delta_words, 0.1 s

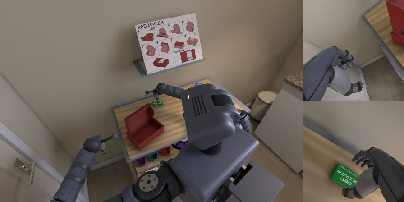R -19 876 945, 0 100 0, -26 0 97, 72, tips 15 4 124, 21 90 125, 4 90 125, -12 91 122, -28 92 108. L -325 774 458, 0 100 0, 44 0 -90, 46, tips 15 -17 124, 21 -78 125, 4 -77 125, -13 -78 122, -27 -80 109. Base. Camera 940, -5 69 73, 100 7 0

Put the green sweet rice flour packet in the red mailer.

R down 1 away 1 open 1t500500500i500500500m500500500r500500500l500500500 L right 0 tipaway 0 close 1t500500499i500500500m500500500r500500500l500500500 B500500500
